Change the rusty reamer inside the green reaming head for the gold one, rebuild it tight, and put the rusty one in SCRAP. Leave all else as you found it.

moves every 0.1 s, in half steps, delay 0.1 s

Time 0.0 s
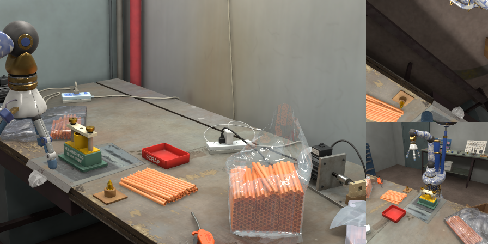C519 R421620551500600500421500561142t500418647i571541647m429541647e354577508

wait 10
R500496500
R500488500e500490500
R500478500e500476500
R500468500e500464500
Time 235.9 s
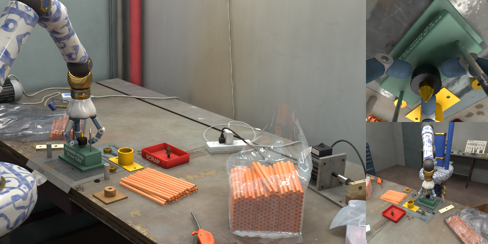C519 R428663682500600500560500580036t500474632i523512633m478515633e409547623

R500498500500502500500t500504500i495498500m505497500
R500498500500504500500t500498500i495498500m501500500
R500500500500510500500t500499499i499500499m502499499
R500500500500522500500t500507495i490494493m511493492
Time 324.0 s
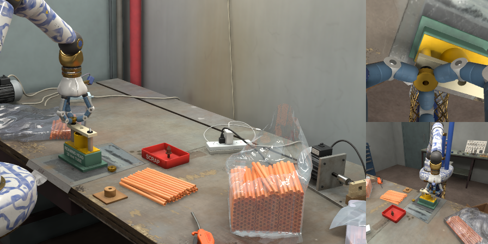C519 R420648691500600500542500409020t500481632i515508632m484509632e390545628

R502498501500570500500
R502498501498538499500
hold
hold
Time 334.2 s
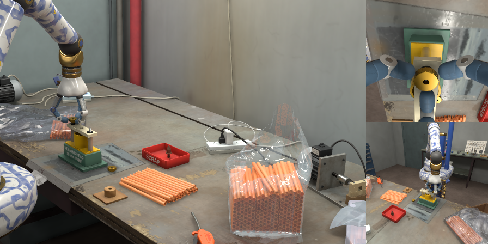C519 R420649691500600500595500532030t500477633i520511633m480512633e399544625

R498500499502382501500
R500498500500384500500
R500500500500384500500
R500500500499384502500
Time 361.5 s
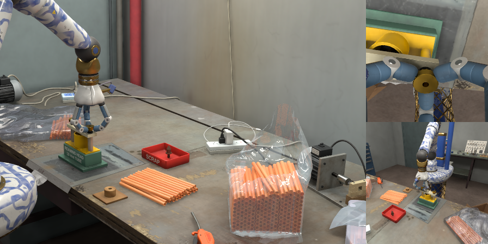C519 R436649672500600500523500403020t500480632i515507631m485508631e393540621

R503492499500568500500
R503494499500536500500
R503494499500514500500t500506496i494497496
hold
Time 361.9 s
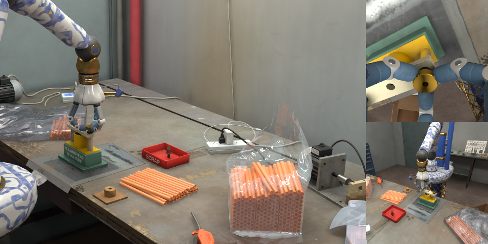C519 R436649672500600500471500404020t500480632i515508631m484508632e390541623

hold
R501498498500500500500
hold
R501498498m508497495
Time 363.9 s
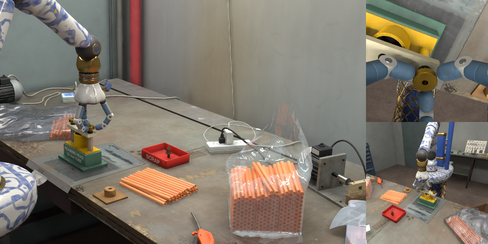C519 R436648672500600499561499421028t500477632i519510632m481510632e395540620

R500500500502382501500i501501500m499501500
R500500500499384502500
R500498500499384502500
R500498500500384500500
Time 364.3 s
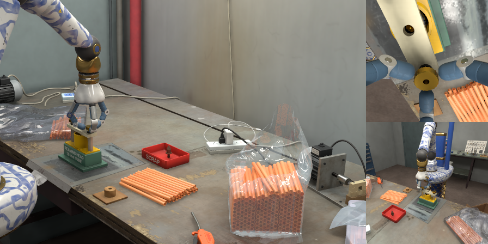C519 R436648672501600499600499494030t500476632i520511632m480511632e399539617

R500500500500382500500
R500500500499382502500
R500500500499384502500
R500500500501384503500
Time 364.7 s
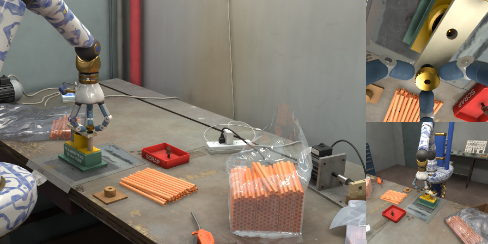C519 R436648672501600500570500571030t500476632i520512632m480511632e404539614

R500500500502384501500
R500500500500382500500
R500498500500382500500
R500498500500384500500
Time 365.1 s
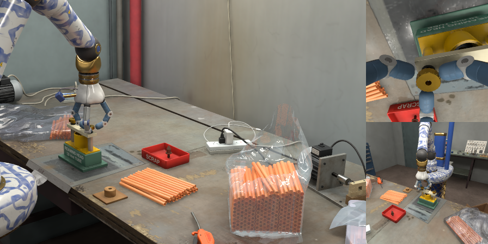C519 R436648672501600500492500600030t500476632i520512632m480511632e408539611

R500500500500384500500
R500500500499384502500
R500500500499382502500
R500500500502382501500
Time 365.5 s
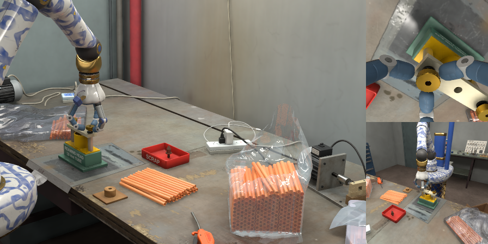C519 R437648672500600500420500561030t500476632i520512632m480511632e414540609

R500500500502382501500
R500500500500384500500
R499500502500384500500
R499500502502384501500
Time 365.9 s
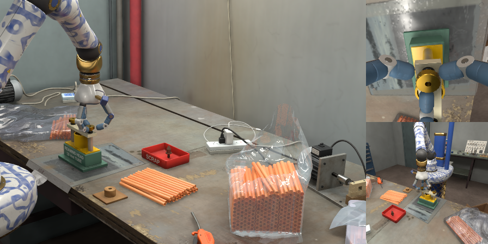C519 R437648672500600500402500480030t500476632i520512632m480511632e419542606

R500498500502398501500
R500500500500422500500
R500500500500452500500
R500500500500480500500
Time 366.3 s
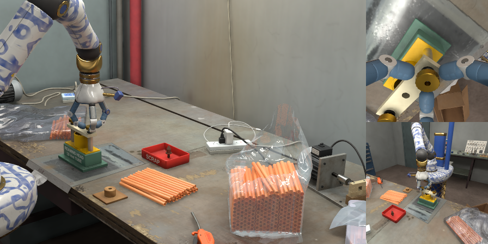C519 R436648672500600500436500424030t500476632i520512632m480511632e425544603

hold
R500500500500500500500
hold
Rt500501500
Rt500505500i496498500m504498500
R500500500500502500500
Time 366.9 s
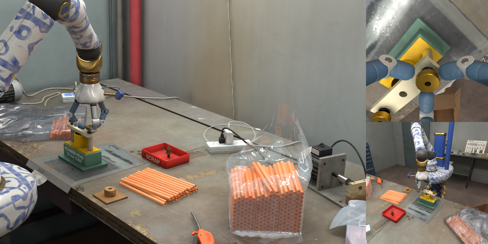C519 R437648672500600500439500420030t500477632i520512632m480511632e426545603

R501500498500510500500t500504500i496498500
R501500498500518500500t500503500i499499500m500501500
R500500500500536500500t500503500i501500500
R500500500500560500500t500501500
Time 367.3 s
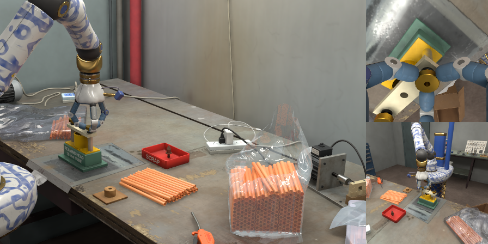C519 R437648672500600500434500425023t500482632i517510632m482510633e425544603

R498500499500586500500t500500499i496498498m504497498
R500500500500606500500t500503497i492496496m508494496
R500500500498618499500t500505496i490495494m510494494
R500498500498622499500i491496495m508495495
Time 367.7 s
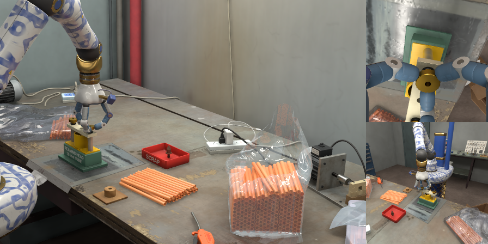C519 R436648672499600500404500473021t500482632i516509632m484510632e421542605

R500498500500624500500t500505497m507496496
R500498500500624500500
R500498500498622499500
R502498501498622499500
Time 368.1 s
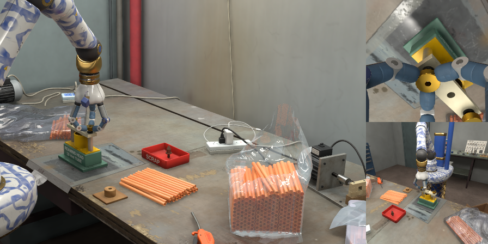C519 R436648672500600501419499558020t500482632i516508632m485510631e414540608

R502498501500622500500
R502498501500622500500
R502498501500622500500
R502498501498622499500
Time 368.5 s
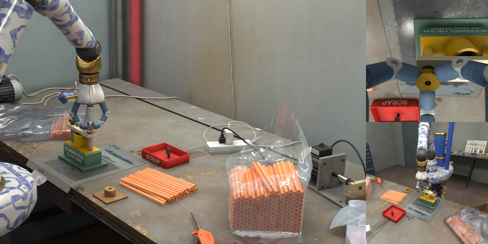C519 R436648672500600501494499600020t500482632i517508632m485509631e409539611

R502498501498622499500
R502500501498622499500
R502498501501622498500
R503498499501622498500
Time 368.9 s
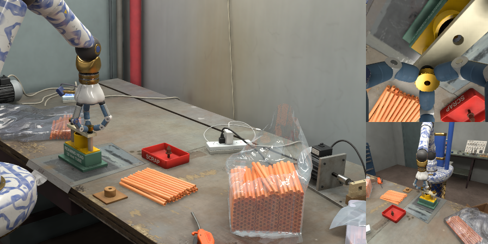C519 R436648672500600500573500568020t500482632i516508632m485509631e404539614

R503498499500624500500
R504500500500624500500
R504500500498622499500
R503498499498622499500
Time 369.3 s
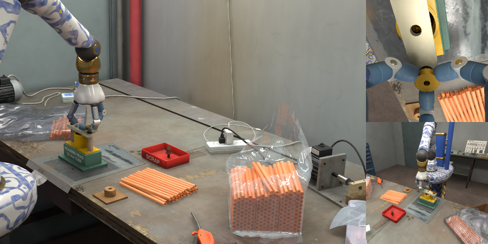C519 R436648672500600500599500486020t500481632i516507632m484508631e399539617

R503498499500622500500
R503500499501622498500
R503500497499622497500i493496496
R503498497498622499500
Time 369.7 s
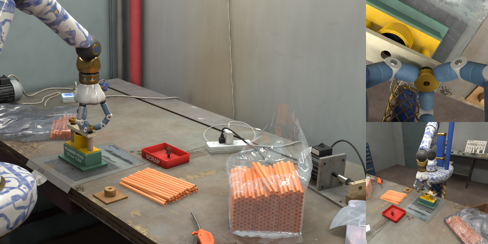C519 R436649672500600500552500415020t500481632i515507632m484509632e394540620

R503498499500606500500
R503500499500582500500
R503500497500550500500
Rm507495495
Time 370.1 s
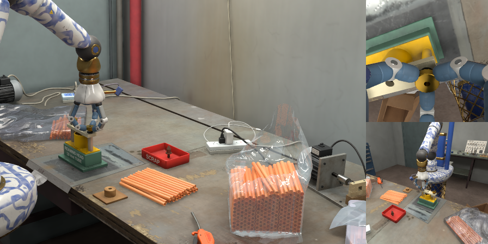C519 R436649672500600500479500402020t500482632i516507632m484510632e390541623

R503498499500504500500
hold
Ri493498496m507493495
Rt500502499i497499498m503497498
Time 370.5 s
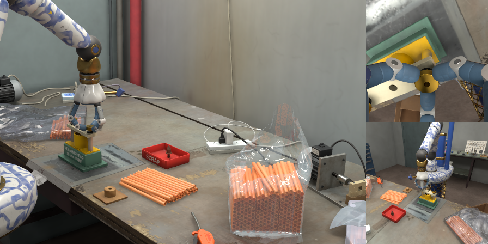C519 R436648672500600500470500405019t500483632i515506632m484510632e390541623

R501500498498496499500t500499500i500499500m501500500
R501500498498484499500i501500500m500501500
R501500498500466500500t500498500i502501500m499501500
R501500498499436502500t500498500m498501500
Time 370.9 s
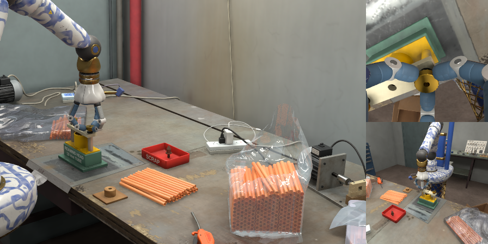C519 R436648672500600500474500403022t500481632i516507632m483511633e390541623

R501500498499406502500t500497500i503502500m498502500
R500500500499390502500t500497499m498502499
R500500500500384500500t500498500i503502500m499501500
R500500500502382501500i502502500m500499500
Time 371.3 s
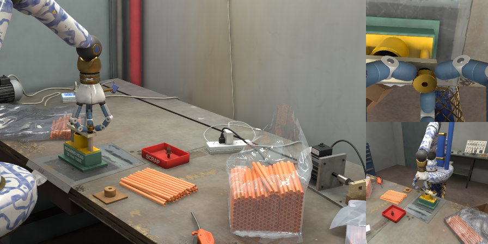C519 R437648672500600499534499406028t500478632i519508632m480513633e394540621

R498500499501382503500i501503500
R498500499499384502500m500499500
R500500500500384500500
R500498500500384500500
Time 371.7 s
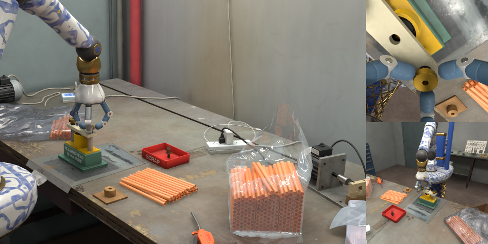C519 R436649672500600499593500463030t500477632i520511632m480512632e398540618

R501498498499384502500
R500500500499384502500
R500500500501384503500
R500500500502382501500
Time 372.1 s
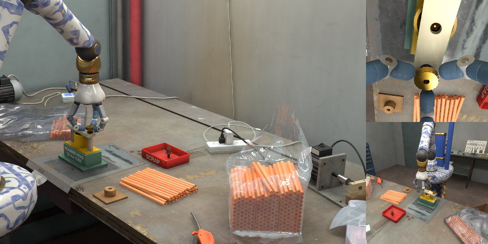C519 R437648672501600499589500545030t500477632i520511632m480512632e403539615

R500500500502382501500
R500500500500382500500
R500498500500384500500
R500498500500384500500
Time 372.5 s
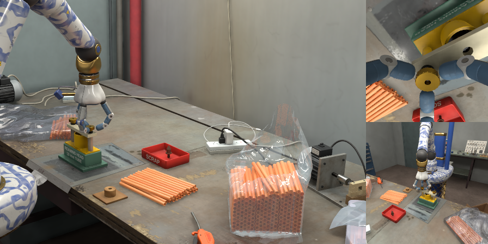C519 R437649672501600500524499597030t500477632i520511632m480512632e407539612

R500500500499384502500
R500500500499382502500
R500500500502382501500
R498500499502384501500
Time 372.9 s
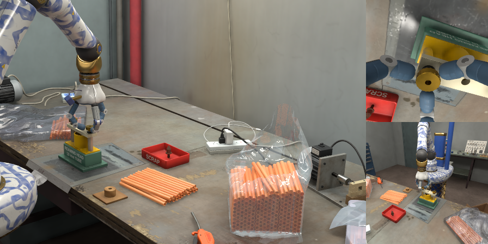C519 R437648672500600500443500582030t500477632i520511632m480512632e413540610

R498500499500384500500
R500500500500384500500
R500498500502382501500
R500498500502382501500
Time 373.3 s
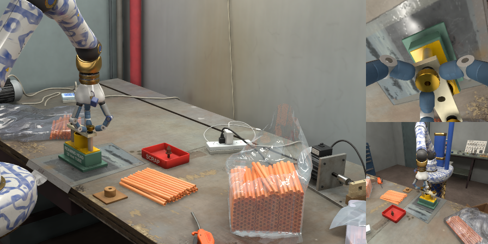C519 R436648672500600500401500512030t500477632i520511632m480512632e418542607

R500500500500384500500
R500500500500398500500
R500500500502422501500
R500500500502452501500
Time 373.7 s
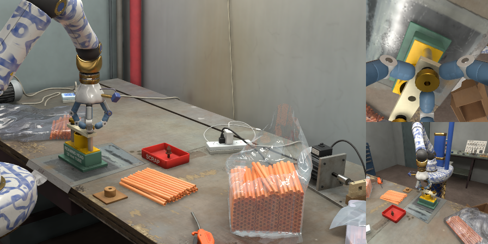C519 R436648672500600500424500435030t500477632i520511632m480512632e424544604

R500500500500480500500
hold
R500500500500500500500
hold
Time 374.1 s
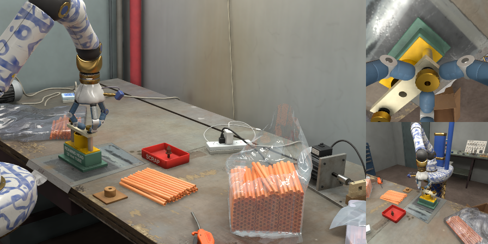C519 R436648672500600500440500420030t500477632i520511632m480512632e426545603

hold
R501500498500502500500t500505500i496498500m504498500
hold
R500500500500508500500i496498500m504498500
R500498500500518500500t500503500i496498500m499500500
R500498500500538500500t500498500i496498500
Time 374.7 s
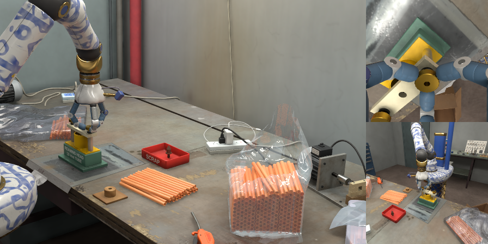C519 R436648672500600500438500422023t500481632i517510632m482511633e426545603

R500500500500560500500t500500499i498499498m504497498
R498500499498586499500t500503497i495498496m508495495
R500500500498608499500t500506497i492496494m510494494
R500500500500618500500
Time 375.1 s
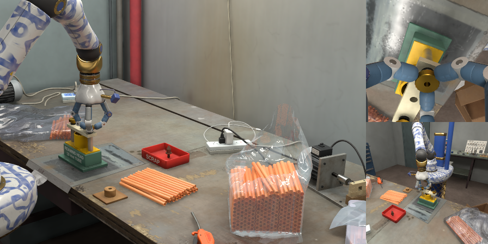C519 R436648672500600500411500454021t500481632i516508632m483510632e422543605

R500498500500622500500
R502498501498622499500
R502498501498622499500
R502498501500622500500
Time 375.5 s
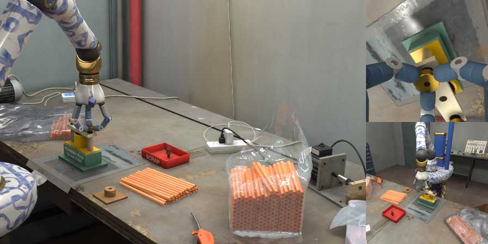C519 R436649672500600500408500539019t500482631i516507631m484510632e416541608

R502500501500622500500i491498495
R502498501498622499500
R502498501498622499500
R503500499500622500500
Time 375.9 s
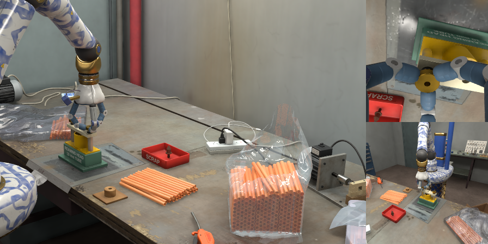C519 R436649672500600500471500596019t500482631i516507631m485510632e410540611

R503500499500622500500
R504500500500624500500
R504498500498624499500
R503498499498622499500
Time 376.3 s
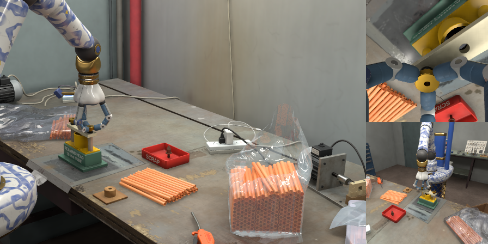C519 R436649672500600500556500583019t500482632i516507631m485510631e405539614

R503500497500622500500t500505497i491499496m506494496
R503500497501622498500
R503500497499622497500
R503500497498622499500
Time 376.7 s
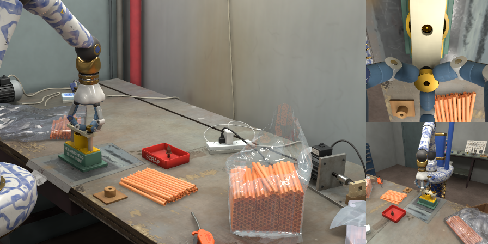C519 R436649672500600500600500508019t500482632i516507631m485509632e400539616

R503500497500622500500
R502500496500622500500
R502500496500622500500
R502500496498622499500
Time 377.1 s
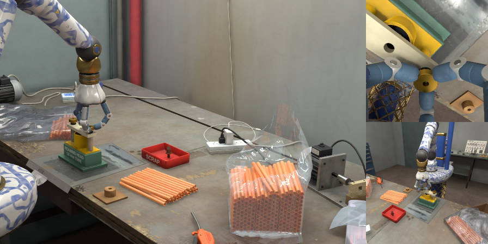C519 R436649672500600500569500428019t500481632i515507631m484509632e396540620

R501500498498622499500
R501500498499606497500
R501498498501582498500
R501498498500550500500
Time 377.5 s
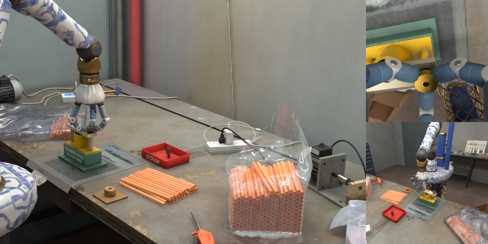C519 R436649672500600500492500400019t500482631i514507631m483509632e391541623

R501500498500520500500
Rt500504498i494500497m507496496
R501498498500500500500t500503498i495500498m506496496
hold
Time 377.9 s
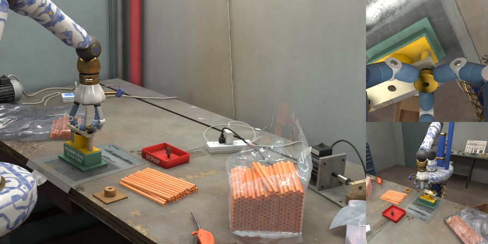C519 R436649672500600500470500405019t500482632i514508632m483509632e389541624

Rt500504498i495500497m507496496
Rt500502499i497500499m504498498
R500500500500496500500t500501500i500500499m501500500
R500500500500484500500t500499500i501500500m499500500
R501500498500468500500t500498500i501501500m499501500
R501500498500438500500t500497500i502501500m498501500
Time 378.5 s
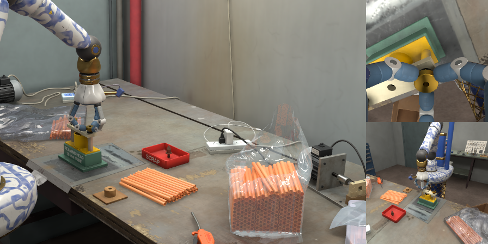C519 R436649672500600500475500403022t500481632i515508632m482510633e390541623

R500500500500408500500t500497500i503502500m498502500
R500500500499390502500
R500500500499384502500i503502500
R500498500502382501500
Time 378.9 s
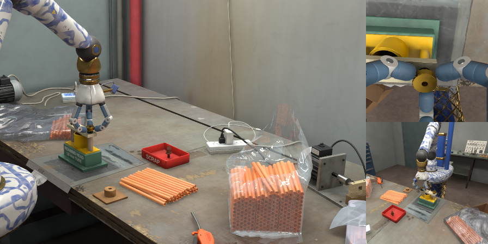C519 R436649672500600499533499406028t500477632i518510632m480511633e393540621

R500498500502382501500
R500500500500384500500
R500500500499384502500i501501501
R498500499499384502500
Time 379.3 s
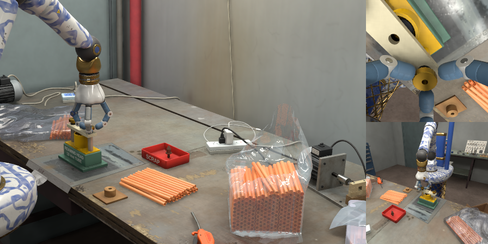C519 R437649672501600500593499463030t500477632i520511632m479511633e398539618

R500500500499382502500
R500500500502382501500
R500498500502384501500t500500501
R498498499500384500500
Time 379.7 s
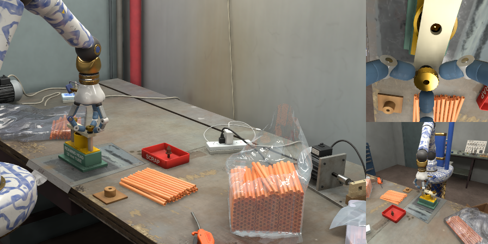C519 R437649672501600500589500546030t500477632i520512633m479511633e403539615

R500500500500384500500
R500500500499382502500
R500500500499382502500
R499500502500384500500
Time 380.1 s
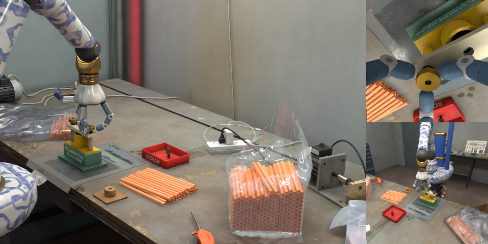C519 R436649672501600500524500597031t500477633i520512633m479511633e407539612

R500500500502384501500
R501500498502384501500
R501500498500382500500
R500498500500382500500
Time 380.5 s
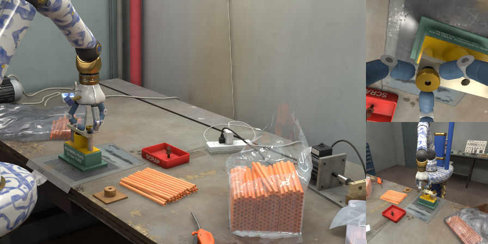C519 R436649672500600501443499582031t500477633i520512633m479511633e412540609

R499498502500382500500
R500500500500384500500
R500500500500384500500
R500500500502384501500
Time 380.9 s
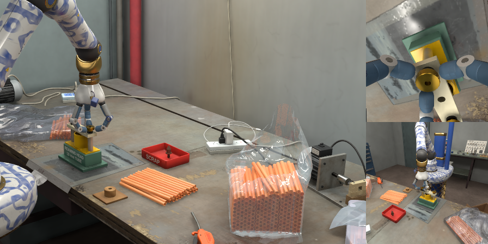C519 R436649672500600500401500511031t500477633i520512633m479511633e418542607

R500500500502384501500
R500500500500398500500
R500498500500422500500
R500500500500452500500
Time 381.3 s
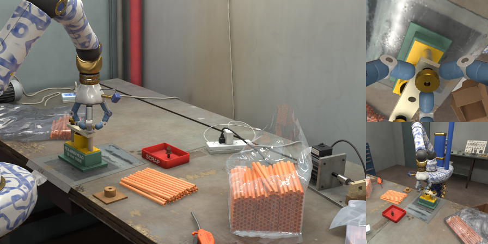C519 R436649672500600500423500436031t500477633i520512633m479511633e424544604

R500500500500480500500
hold
hold
Rt500501500i499500500m501500500
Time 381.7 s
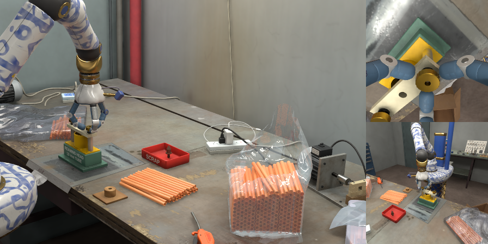C519 R436649672500600500439500421031t500477633i520512633m479511633e426545603

Rt500505500i495498500m505498500
R499500497500504500500
R499500497500512500500t500504500i495497500m505497500
R500500500500524500500t500504500i495497500m500500499
R502500501500546500500t500499499i499499499m502499499
